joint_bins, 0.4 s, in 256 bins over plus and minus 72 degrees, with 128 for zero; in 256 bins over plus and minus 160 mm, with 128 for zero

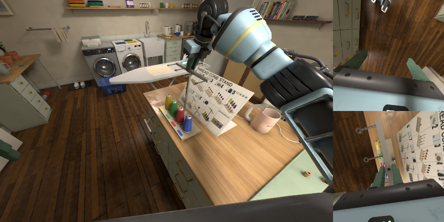R joints 113 19 -64 55 -106 98 12, 663 -174 362, 30 12 -95, 37 -93 1, 20. L joints 133 89 -86 132 -68 111 -107, 280 396 311, 0 0 -100, -43 90 0, 110. Torso joints 477. Base. Camera 147 -8 564, 74 -7 -67, -10 -100 0

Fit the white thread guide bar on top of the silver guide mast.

129 125 127 119 127 126 123 0 128 128 128 128 128 128 128 255 128 128 128 128
